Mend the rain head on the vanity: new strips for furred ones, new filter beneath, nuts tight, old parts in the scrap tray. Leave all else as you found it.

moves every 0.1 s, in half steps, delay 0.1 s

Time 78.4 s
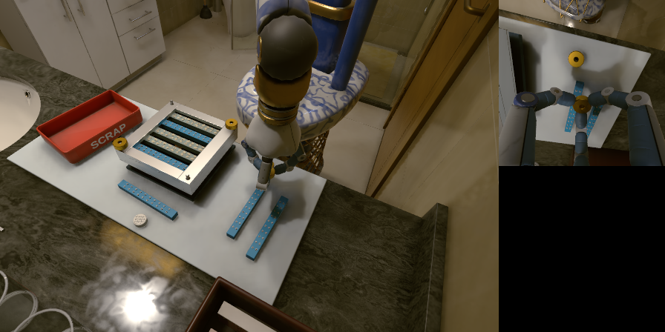C549 R515607340500600500555501416022t500481632i517509632m484508633e508510413

R557536511500590500500
R536536507501564498500e510504486
R514532502499536498500e498508487
R500518500498514499500
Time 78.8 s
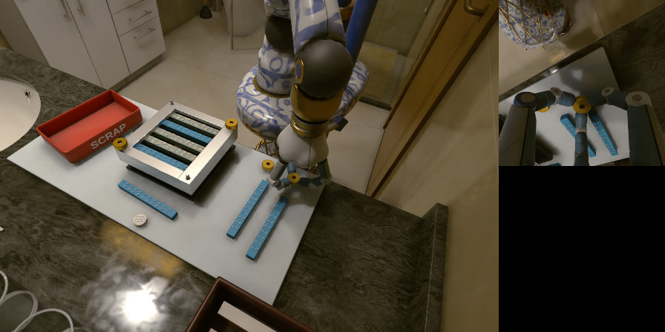C549 R524614342500600501504501400022t500481632i517509632m484508633e512510411

R500506500t500502499i496498498m505498497
Ri497499499m504499498
Rt500501499
Ri498499499m503499499
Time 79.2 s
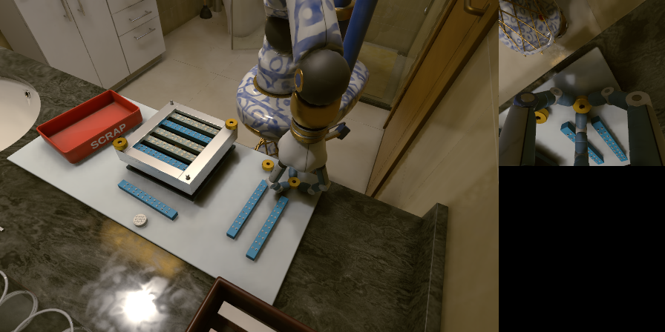C549 R525616342500600500498500400022t500481632i517509632m484509633e511511410

Rt500501500i499499500m501499500
Rt500499500i500500499m499500500
Ri501501499
Rt500498499i501501499m498501499
